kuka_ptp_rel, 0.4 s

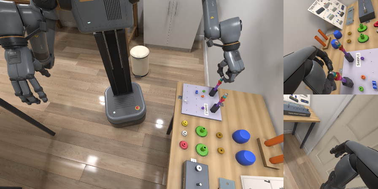R joints 14 29 -3 144 25 -114 30, 458 -244 278, 0 0 -100, 100 0 0, 96, tips 17 -13 122, 29 106 124, 6 107 125, -18 107 121. L joints -38 91 15 115 58 -39 43, 475 512 149, -1 0 -100, -98 -21 1, 1, tips 17 -34 107, 25 -57 109, 6 -44 68, -13 -40 59. Torso joints 686. Base. Camera 826 41 639, -57 11 -81, 21 98 -2

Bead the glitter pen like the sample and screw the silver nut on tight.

R: PTP_REL {A1 0.64, A2 -0.04, A3 0.04, A4 0.12, A5 0.18, A6 -0.71, A7 0.19}
L: PTP_REL {A1 10.93, A2 -2.06, A3 -1.04, A4 -10.37, A5 40.14, A6 -6.19, A7 -61.35}
L: GRIP(0.0)
L: SET_middle({middle_x 0.0, middle_y -0.1, middle_z -3.3})
L: SET_ring({ring_x -0.1, ring_y -0.9, ring_z -1.0})
SET_torso({t1 -2.9})
